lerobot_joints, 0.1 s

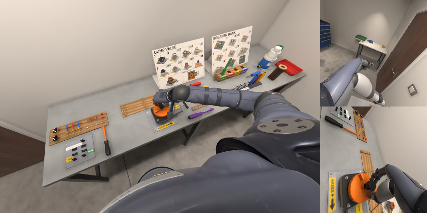R joints 33 54 -61 117 32 -53 13, 474 -183 1023, 18 -18 -97, 69 73 0, 26, tips 16 25 125, 24 66 125, 6 66 125, -10 43 56, -22 41 51. L joints -1 139 22 138 -97 102 14, 398 403 1464, 74 40 -54, 48 -88 0, 96, tips 15 12 123, 21 -106 124, 4 -106 125, -13 -107 122, -28 -104 102. Torso joints 916. Base. Head -22 57. Camera 114 -27 1613, 50 -21 -84, -38 -92 0
{"right_j1.pos": 33.4, "right_j2.pos": 54.0, "right_j3.pos": -61.3, "right_j4.pos": 117.5, "right_j5.pos": 31.7, "right_j6.pos": -52.7, "right_j7.pos": 12.8, "right_grip.pos": 27, "right_thumb_x.pos": 15.6, "right_thumb_y.pos": 25.0, "right_thumb_z.pos": 124.6, "right_index_x.pos": 24.4, "right_index_y.pos": 66.2, "right_index_z.pos": 125.3, "right_middle_x.pos": 6.4, "right_middle_y.pos": 65.9, "right_middle_z.pos": 125.0, "right_ring_x.pos": -9.9, "right_ring_y.pos": 42.9, "right_ring_z.pos": 55.8, "right_little_x.pos": -21.7, "right_little_y.pos": 41.5, "right_little_z.pos": 51.3, "left_j1.pos": -1.2, "left_j2.pos": 139.3, "left_j3.pos": 22.1, "left_j4.pos": 138.0, "left_j5.pos": -96.6, "left_j6.pos": 102.3, "left_j7.pos": 13.7, "left_grip.pos": 100, "left_thumb_x.pos": 15.1, "left_thumb_y.pos": 12.0, "left_thumb_z.pos": 123.1, "left_index_x.pos": 21.1, "left_index_y.pos": -105.7, "left_index_z.pos": 124.2, "left_middle_x.pos": 4.0, "left_middle_y.pos": -106.2, "left_middle_z.pos": 125.3, "left_ring_x.pos": -12.5, "left_ring_y.pos": -106.9, "left_ring_z.pos": 121.5, "left_little_x.pos": -28.1, "left_little_y.pos": -104.4, "left_little_z.pos": 102.2, "t1.pos": 915.7, "forward.pos": 0.0, "left.pos": 0.0, "turn_left.pos": 0.0, "pan.pos": -22.3, "tilt.pos": 57.3}

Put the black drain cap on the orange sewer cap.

{"right_j1.pos": 32.5, "right_j2.pos": 53.5, "right_j3.pos": -61.6, "right_j4.pos": 116.6, "right_j5.pos": 30.2, "right_j6.pos": -51.8, "right_j7.pos": 13.0, "right_grip.pos": 11, "right_thumb_x.pos": 16.0, "right_thumb_y.pos": 37.9, "right_thumb_z.pos": 121.6, "right_index_x.pos": 23.3, "right_index_y.pos": 59.9, "right_index_z.pos": 123.4, "right_middle_x.pos": 6.3, "right_middle_y.pos": 59.7, "right_middle_z.pos": 122.9, "right_ring_x.pos": -10.1, "right_ring_y.pos": 42.7, "right_ring_z.pos": 55.7, "right_little_x.pos": -21.3, "right_little_y.pos": 41.0, "right_little_z.pos": 51.7, "left_j1.pos": -1.2, "left_j2.pos": 139.3, "left_j3.pos": 22.1, "left_j4.pos": 138.1, "left_j5.pos": -96.5, "left_j6.pos": 102.3, "left_j7.pos": 13.7, "left_grip.pos": 100, "left_thumb_x.pos": 15.1, "left_thumb_y.pos": 12.0, "left_thumb_z.pos": 123.1, "left_index_x.pos": 21.1, "left_index_y.pos": -105.7, "left_index_z.pos": 124.2, "left_middle_x.pos": 4.0, "left_middle_y.pos": -106.2, "left_middle_z.pos": 125.3, "left_ring_x.pos": -12.5, "left_ring_y.pos": -106.9, "left_ring_z.pos": 121.5, "left_little_x.pos": -28.1, "left_little_y.pos": -104.4, "left_little_z.pos": 102.2, "t1.pos": 915.7, "forward.pos": 0.0, "left.pos": 0.0, "turn_left.pos": 0.0, "pan.pos": -22.2, "tilt.pos": 57.2}
